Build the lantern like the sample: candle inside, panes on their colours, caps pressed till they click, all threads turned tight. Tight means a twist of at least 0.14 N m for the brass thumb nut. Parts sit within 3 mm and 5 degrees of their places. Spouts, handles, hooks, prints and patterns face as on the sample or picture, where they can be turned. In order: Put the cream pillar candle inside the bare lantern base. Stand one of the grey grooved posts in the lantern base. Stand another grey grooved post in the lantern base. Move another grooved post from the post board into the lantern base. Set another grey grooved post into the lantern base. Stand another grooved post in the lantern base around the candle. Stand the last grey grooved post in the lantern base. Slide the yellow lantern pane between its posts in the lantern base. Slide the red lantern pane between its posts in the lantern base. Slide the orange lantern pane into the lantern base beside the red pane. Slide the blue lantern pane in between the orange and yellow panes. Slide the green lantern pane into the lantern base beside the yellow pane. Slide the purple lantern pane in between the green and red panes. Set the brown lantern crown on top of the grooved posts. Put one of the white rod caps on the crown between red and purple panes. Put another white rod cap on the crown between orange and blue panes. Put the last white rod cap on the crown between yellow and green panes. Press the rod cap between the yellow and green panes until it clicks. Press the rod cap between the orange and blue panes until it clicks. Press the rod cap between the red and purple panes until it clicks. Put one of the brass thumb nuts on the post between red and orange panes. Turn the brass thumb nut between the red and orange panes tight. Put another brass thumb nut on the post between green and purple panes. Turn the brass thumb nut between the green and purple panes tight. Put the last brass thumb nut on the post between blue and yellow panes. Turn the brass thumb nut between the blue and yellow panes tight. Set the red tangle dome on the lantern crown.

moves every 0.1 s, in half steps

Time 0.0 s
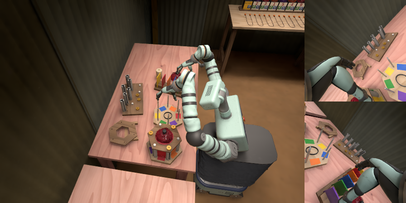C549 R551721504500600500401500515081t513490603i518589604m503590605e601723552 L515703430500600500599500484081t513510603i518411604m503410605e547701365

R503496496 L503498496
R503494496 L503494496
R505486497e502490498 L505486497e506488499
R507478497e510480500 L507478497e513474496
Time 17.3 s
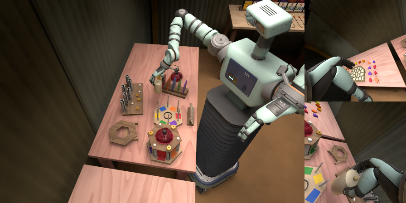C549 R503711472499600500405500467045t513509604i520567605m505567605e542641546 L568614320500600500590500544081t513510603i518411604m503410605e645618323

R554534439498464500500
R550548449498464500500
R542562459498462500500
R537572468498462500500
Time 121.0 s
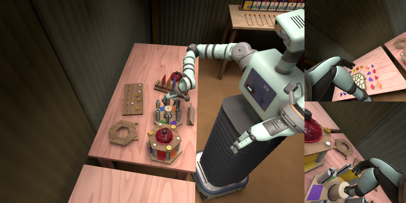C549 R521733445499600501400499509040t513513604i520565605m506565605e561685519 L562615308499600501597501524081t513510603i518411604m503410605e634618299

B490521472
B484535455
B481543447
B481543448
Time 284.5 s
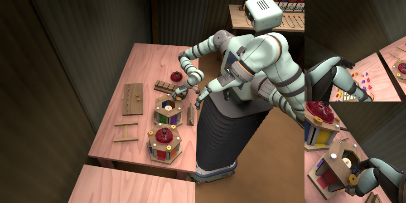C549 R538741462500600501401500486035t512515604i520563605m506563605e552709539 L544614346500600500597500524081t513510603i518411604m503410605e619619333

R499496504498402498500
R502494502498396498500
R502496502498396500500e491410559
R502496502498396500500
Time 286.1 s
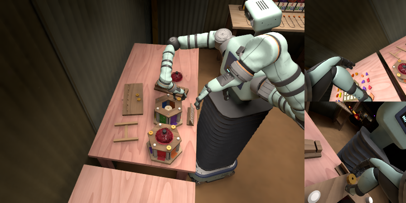C549 R538741462501600499600499509030t512518604i520560605m506560605e531676524 L544614347500600500597500524081t513510603i518411604m503410605e619619333

R502498502502424502500t500504500i500495500m500496500
R504496503502458502500t500503500i500495500m500496500
R501496504502506502500t500503500i500501500m500496500
R501498504500550500500t500503501m500496501
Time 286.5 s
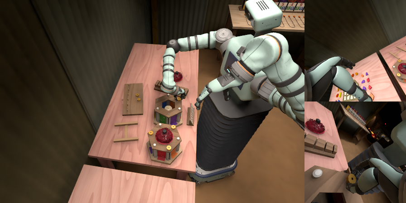C549 R538740462500600500592500539023t512521604i520557606m506556605e530675518 L544614346500600500597500524081t513510603i518411604m503410605e619619333

R501498504500584500500t501500500i500498500m499500500
R501498504500602500500t501504499i500495499m500498499
R500500502500608500500t502509498i499493499m500497498e523504584
R502498502500610500500t502510497m500496498
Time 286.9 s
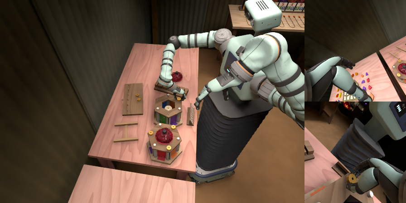C549 R538741462500600500595501470020t512523604i520556605m505556605e533677533 L544614347500600500597500524081t513510603i518411604m503410605e619619333

R501498504498612500500t502510498i499493499m500495499
R502498502498612500500
R502498502500610500500
R501500504500608500500i499493498
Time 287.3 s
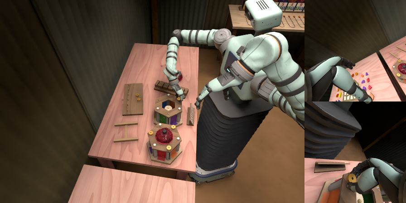C549 R537741462499600501551501414019t512523604i520555606m506555605e540674549 L544614347500600500597500524081t513510603i518411604m503410605e619619333

R504500503498604500500e529506542
R506498503498600500500e536548535
R504500503498604500500
R504500503498610502500
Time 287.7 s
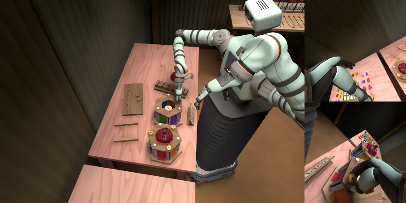C549 R538741462501600501466502406019t512523604i520555605m506555605e547682556 L544614347500600500597500524081t513510603i518411604m503410605e619619333

R504498501499612504500
R502498500500612502500
R502498500500612502500
R502498500500608502500t501507498i499495499m500497499
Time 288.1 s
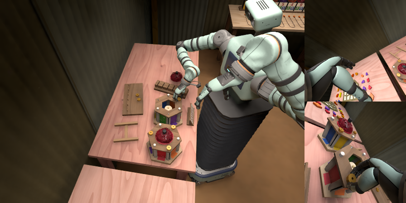C549 R538741462501600500407501462019t512523604i520555605m506555605e549700546 L544614347500600500597500524081t513510603i518411604m503410605e619619333

R502498500502590502500t500502500i500499500m500499500
R502498500502568502500t499500500i500501500m500501500
R502496500502538502500t500499500i500502500m500502500
Rt501499500i500503500m500503500
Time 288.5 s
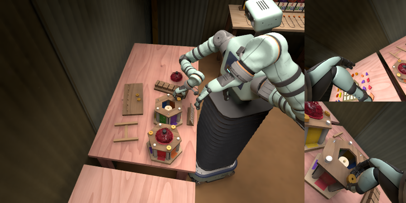C549 R538740462501600500401501512022t511521605i520556606m506556605e555716532 L544614346500600500597500524081t513510603i518411604m503410605e619619333

R502498502500502502500t501498500i500503500m500503500
Rt501494500i500506500m500506500
Rt501493500m500506500
Rt501496500
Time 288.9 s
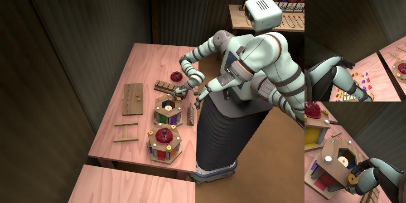C549 R538741462500600500401500513032t512517605i520562606m506561605e555716531 L544614347500600500597500524081t513510603i518411604m503410605e619619333

R502498500500492500500
R502498500500482500500
R502498502500458500500
R499498504500430500500
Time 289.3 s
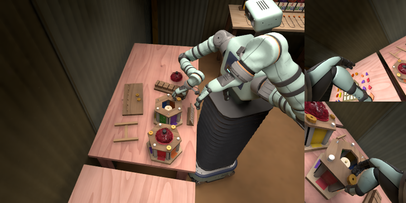C549 R538741462500600500400500497036t512515605i520563606m506563605e552711536 L544614346500600500597500524081t513510603i518411604m503410605e619619333

R499498504498410500500e474406585
R502496502498400500500
R502496502498396500500
R502496502498394498500
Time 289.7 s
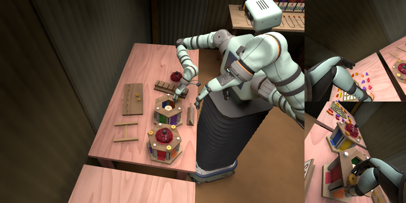C549 R538741462500600501421500439036t512515605i520563606m506563605e548692552 L544614347500600500597500524081t513510603i518411604m503410605e619619333

R502496502498394498500
R502496502498396498500
R500496502498398498500
R496496499498400500500
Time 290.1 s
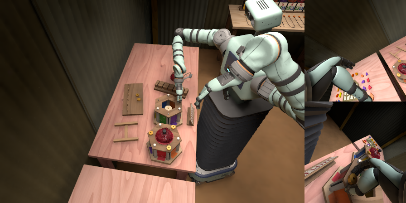C549 R538741463500600501498501400036t512515605i520563606m506563605e543675555 L544614347500600500597500524081t513510603i518411604m503410605e619619333

R496494499498398500500
R500494500498396498500
R504494499498396498500
R504496499500396498500
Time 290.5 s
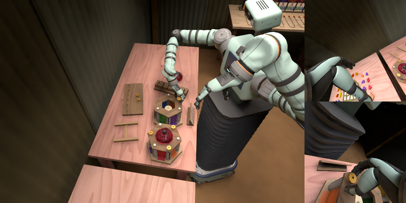C549 R537741462499600500560500420036t512515605i520563606m506564605e537674544 L544614347500600500597500524081t513510603i518411604m503410605e619619333

R504496501500396500500
R504496501502396500500t500502500i500498500m500499500
R502496500502396500500t500507500i500494500m500495500
R502496500502396500500i500494500
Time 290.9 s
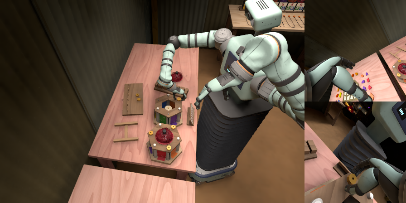C549 R537741462500600499600500496032t513517605i520561606m506562605e531676527 L544614347500600500597500524081t513510603i518411604m503410605e619619333

R502498500502410500500t500506500i500494500m500495500
R502498502502432500500t500505500i500494500m500494500
R501496504502472502500t500505500i500498500
R501496504502518502500t500500499i499497500m500499500
